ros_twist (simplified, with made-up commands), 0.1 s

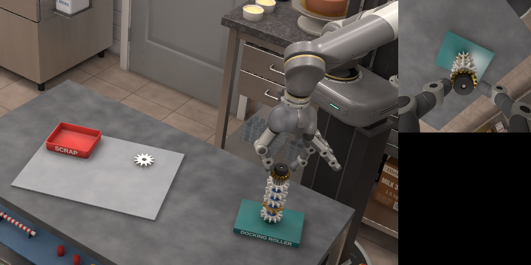R 517 226 207, 0 0 -100, -86 51 0, 39, tips 0 -32 176, 30 125 157, 0 30 178, -30 125 157. Camera 1533 1015 1154, -56 -60 -57, -78 62 10

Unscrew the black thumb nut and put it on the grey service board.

twist: {linear: {x: 0.000, y: -0.002, z: -0.005}, angular: {x: 0.02, y: -0.02, z: -0.84}}
gripper: {position: 0.039}
thumb: {thumb_x: 0.000, thumb_y: 0.000, thumb_z: 0.000}
index: {index_x: 0.000, index_y: 0.000, index_z: 0.000}
middle: {middle_x: 0.000, middle_y: 0.000, middle_z: 0.000}
ring: {ring_x: 0.000, ring_y: 0.000, ring_z: 0.000}
